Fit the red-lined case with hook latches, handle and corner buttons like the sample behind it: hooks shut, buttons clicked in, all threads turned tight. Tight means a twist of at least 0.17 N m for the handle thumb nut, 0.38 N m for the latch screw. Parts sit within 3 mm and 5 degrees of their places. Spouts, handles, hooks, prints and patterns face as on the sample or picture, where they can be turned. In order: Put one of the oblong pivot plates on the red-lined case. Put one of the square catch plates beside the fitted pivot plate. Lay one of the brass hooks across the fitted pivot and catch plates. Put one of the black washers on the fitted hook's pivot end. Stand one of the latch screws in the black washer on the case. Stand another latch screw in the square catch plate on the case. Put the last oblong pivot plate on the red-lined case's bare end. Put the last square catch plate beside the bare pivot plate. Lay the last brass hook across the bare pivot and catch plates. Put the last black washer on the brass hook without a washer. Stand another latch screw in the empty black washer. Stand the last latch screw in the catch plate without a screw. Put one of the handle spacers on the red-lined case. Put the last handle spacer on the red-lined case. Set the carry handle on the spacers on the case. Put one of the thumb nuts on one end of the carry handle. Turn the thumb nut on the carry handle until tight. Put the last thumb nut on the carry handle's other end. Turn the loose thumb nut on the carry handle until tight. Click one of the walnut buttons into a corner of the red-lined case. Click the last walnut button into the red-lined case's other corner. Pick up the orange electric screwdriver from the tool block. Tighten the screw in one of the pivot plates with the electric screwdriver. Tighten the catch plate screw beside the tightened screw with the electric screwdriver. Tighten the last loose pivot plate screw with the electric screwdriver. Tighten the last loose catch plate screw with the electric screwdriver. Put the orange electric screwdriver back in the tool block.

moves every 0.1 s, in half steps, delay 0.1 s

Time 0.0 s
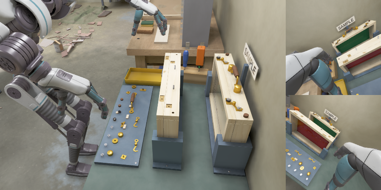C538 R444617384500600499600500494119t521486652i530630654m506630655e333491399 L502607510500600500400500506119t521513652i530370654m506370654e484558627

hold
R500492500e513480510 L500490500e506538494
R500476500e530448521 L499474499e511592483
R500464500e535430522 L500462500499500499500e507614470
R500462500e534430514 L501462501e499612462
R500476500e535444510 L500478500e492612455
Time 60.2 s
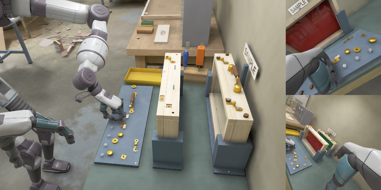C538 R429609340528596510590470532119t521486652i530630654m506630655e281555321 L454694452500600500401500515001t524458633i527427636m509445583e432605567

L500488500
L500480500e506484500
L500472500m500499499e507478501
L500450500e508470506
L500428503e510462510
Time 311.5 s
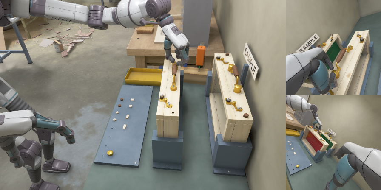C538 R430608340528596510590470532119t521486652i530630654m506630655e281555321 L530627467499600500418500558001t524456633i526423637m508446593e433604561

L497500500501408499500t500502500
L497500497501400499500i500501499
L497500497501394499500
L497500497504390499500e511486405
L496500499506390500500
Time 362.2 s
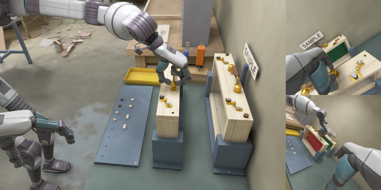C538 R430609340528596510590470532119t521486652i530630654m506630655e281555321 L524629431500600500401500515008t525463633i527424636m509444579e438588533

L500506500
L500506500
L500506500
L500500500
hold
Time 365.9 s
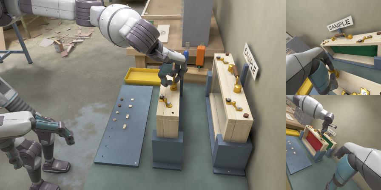C538 R429608340528596510590470532119t521486652i530630654m506630655e281555321 L523626430500600500422500437004t524460633i527425635m509446592e435579507

hold
Lt500499500
hold
L499502496
hold
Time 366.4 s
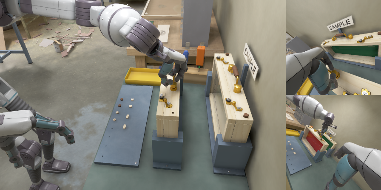C538 R429609340528596510590470532119t521486652i530630654m506630655e281555321 L523627430500600500422500438003t524459633i527425635m509446592e435579507

hold
hold
L501508499499506499500e504498510
L501516499500518500500e507502527
L501514501500552500500e519506574
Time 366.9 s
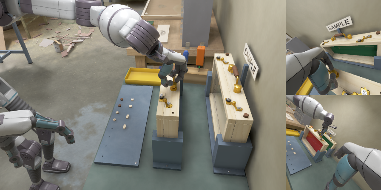C538 R429608340528595510590470532119t521486652i530630654m506630655e281555321 L523628430501600500416501446003t524459633i527424635m509446592e435579509

L504514501500590503500e524514616
L504512504500608503500e521518627
L504512504499610501500e513520613
L504512501497600503500i500500502e506512586
L506512500497588503500e504492561
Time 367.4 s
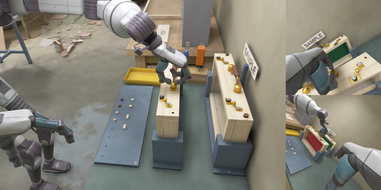C538 R429608340528595510590470532119t521486652i530630654m506630655e281555321 L524628430500600501406500535004t524460633i527425634m509446592e440581536

L506512500499580501500e502494540
L504512499499576501500t501498501e500510520
L503512500500572503500
L504510499499566501500t501497500i499499502
L504504499499542501500i499499502
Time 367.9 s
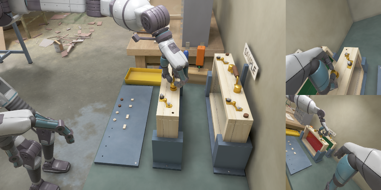C538 R429608340528595510590470532119t521486652i530630654m506630655e281555321 L524627430501600500446500584004t525460634i527425635m509446592e440581539

L503498500499512501500
L503498500500474503500
L501498501500444500500
L499498501499432499500i500500499
L497498500499426499500
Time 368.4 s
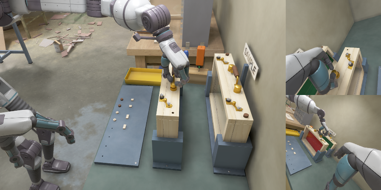C538 R429608340528595510590470532119t521486652i530630654m506630655e281555321 L524627430500600500419500559002t525457633i526424636m509446592e440580541

L497500500500422500500t499501500i500500499
L499500499501418499500i500500499
L499500499501410499500
L497500497501398499500
L497498497501392499500e485482382
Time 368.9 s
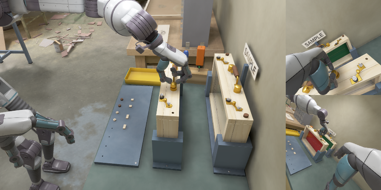C538 R430608340528596510590470532119t521486652i530630654m506630655e281555321 L524627430499600498401499489003t524458633i527425635m509446592e439578528

L496500496504394499500e474474368
L497506497504428499500
L496516499504476499500
L501514504503536500500e511502543
L504514504501584501500t501500500i500500501e522504602
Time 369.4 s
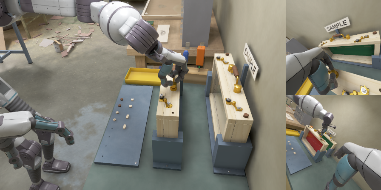C538 R429608340528595511590470532119t521486652i530630654m506630655e281555321 L523628430501600500409500459003t524459633i527425634m509446592e437575514

L504512504501606501500e522510622
L504512504501608501500i500500502e515516612
L504512501500600503500e508518585
L504512501499588501500e502520562
L504512501499582501500i499499502e498522544
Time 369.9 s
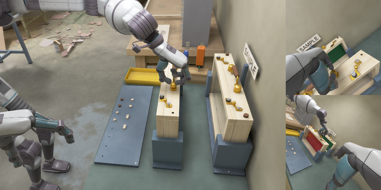C538 R429608340528595510590470532119t521486652i530630654m506630655e281555321 L524628430501600501408500539004t525460633i527426634m509446592e440577538

L504512501499578501500e498522521
L504512499500574503500t499498500
L504512499500570503500i499498502
L504506499499548501500t499497500i499498502
L503498500499518501500
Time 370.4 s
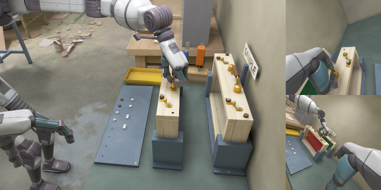C538 R429609340528596510590470532119t521486652i530630654m506630655e281555321 L524627430501600500448500586003t524459633i526425636m509446592e440581538

L503496500499480501500i499498502
L501498501499450501500t500498500
L499498501500434500500i500501499
L499498501501428499500
L497498500501424499500t500501500
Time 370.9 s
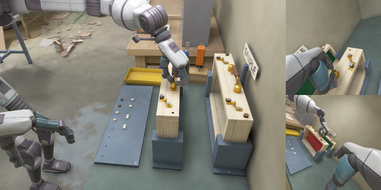C538 R429608340528595510590470532119t521486652i530630654m506630655e281555321 L524627430500600500417500555001t524457633i526424636m509446592e440578540

L497502500501420499500
L499502499501410499500t500502500
L499500499501400499500
L497498497501394499500e487488390
L494500497503392497500
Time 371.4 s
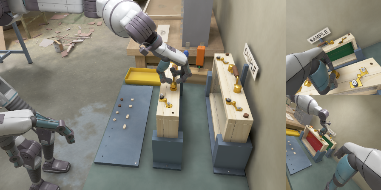C538 R430608340528596510590471532119t521486652i530630654m506630655e281555321 L524627430499600498404499473003t524459633i526425636m509446592e439576523

L494506497504422499500
L496516499
L500516503503524500500e508502526
L503514503501576501500e520516589
L503514503501604501500e520524618
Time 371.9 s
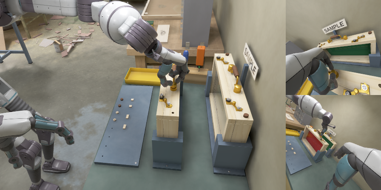C538 R429608340528595510590470532119t521486652i530630654m506630655e281555321 L523628430501600500404500474003t524460633i527425635m509446592e438577519

L503514503501608501500t501499500e513522613
L503512503501602501500e508518591
L504512501500592503500e504518567
L504512501497584503500e501520544
L504512501497578503500t500498500e498520524
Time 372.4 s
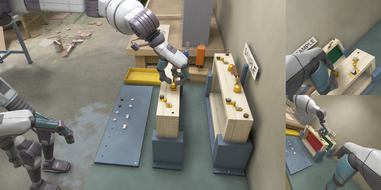C538 R429608340528595510590470532119t521486652i530630654m506630655e281555321 L524628430501600501413500550004t525460633i527425635m509446592e440580539

L504512499499574501500i500499502
L504512499500572500500
L504506499499554501500t499497500e500500486
L504498499
L503496500500488500500t499497500
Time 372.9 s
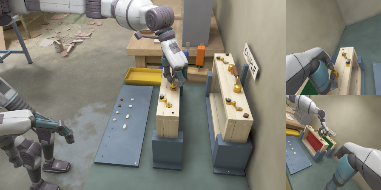C538 R429609340528596510590470532119t521486652i530630654m506630655e281555321 L524627430500600500448500585003t524459633i527425636m509446592e440581538

L501496501500456500500
L499498501500438500500i500500499
L499500501500430500500t501500500
L497500500500424500500t501501500e502476487
L497500500500420500500
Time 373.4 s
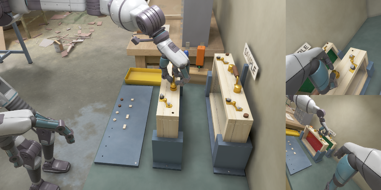C538 R429608340528595510590470532119t521486652i530630654m506630655e281555321 L524627430499600500411500546002t524458633i527424636m509446592e440577540

L499500499501412499500t500501500
L496502499501402499500e495486421
L496500499501396499500
L497500497503390500500e477488368
L496504496503412500500
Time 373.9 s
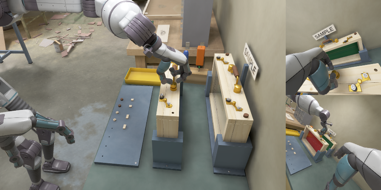C538 R429608340528596510590470532119t521486652i530630654m506630655e281555321 L524627430500600498413499450003t524459633i527424635m509446592e438574518

L496512496504456499500
L499518501506514500500
L501514504504568501500
L503514506501600501500i500501500
L504512504500610503500
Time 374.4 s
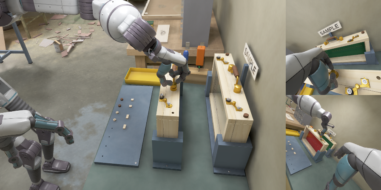C538 R429608340528595510590470532119t521486652i530630654m506630655e281555321 L523628430501600500402501479003t525459633i527424635m509446592e439575524

L504512501500604503500
L504512501499594501500t499500501e504518572
L504512501499586501500e501516552
L504512501499580501500i499501501e498518533
L504512501497574503500t499499501
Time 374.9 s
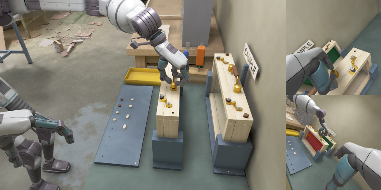C538 R429608340528595510590470532119t521486652i530630654m506630655e281555321 L524628430501600501419500559003t524459633i527425635m509446592e440579540

L506512500497572503500e499514493
L506512500499558501500t499499501e499508484
L506512500499530501500e500506489
L504512501499510501500t499498501
hold
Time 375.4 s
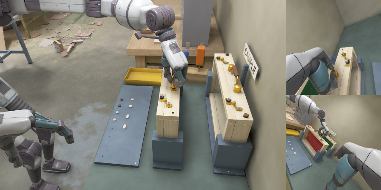C538 R429608340528595510590470532119t521486652i530630654m506630655e281555321 L524628430501600500448500586003t524460633i527425635m509446592e440580539

Li499500501
L506508500
L506502500
L504498501501488501500i500499500
L501498501500460500500e500496517
